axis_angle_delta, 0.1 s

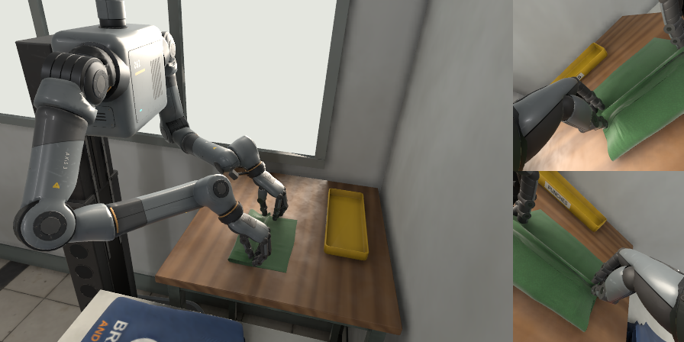R 447 -181 28, 1 -1 -100, 100 -6 1, 0, tips 17 40 123, 24 54 125, 6 55 124, -13 54 122. L 475 23 23, -1 0 -100, -98 21 1, 20, tips 16 -31 126, 25 -67 128, 6 -70 128, -14 -69 126. Base. Camera 495 -880 651, -7 88 -47, 99 10 5

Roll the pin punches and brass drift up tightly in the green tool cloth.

right position: 0.0 0.0 0.4; gripper: 2.1; thumb: 0.0 -1.2 0.1; index: 0.1 1.3 -0.1; middle: 0.0 1.1 0.1; ring: -0.1 0.9 0.0
left position: 0.0 -0.1 0.5; rotation: -0.71 -0.47 -0.53 0.1; gripper: 9.6; thumb: 0.1 4.3 -0.4; index: 0.4 -3.6 -0.3; middle: 0.0 -3.5 -0.3; ring: -0.3 -3.3 -0.4
base: 0.0 0.0 0.0
